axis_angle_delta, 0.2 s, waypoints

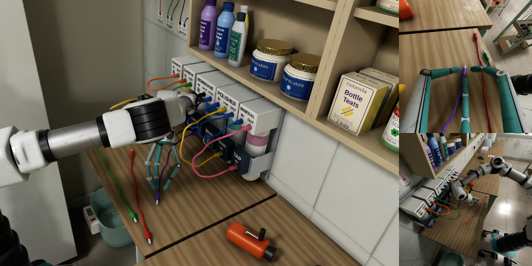R 506 -200 47, -39 -50 -78, -71 70 -10, 30, tips 0 -22 200, 19 10 200, -19 11 200. Base. Camera 126 -899 780, 51 67 -54, 82 -57 8

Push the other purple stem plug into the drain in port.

position: -0.5 -0.3 -1.1; gripper: 2.1; thumb: 0.0 0.6 -0.2; index: -0.8 -0.4 -0.3; middle: 0.7 -0.4 -0.2
base: 0.0 0.0 0.0
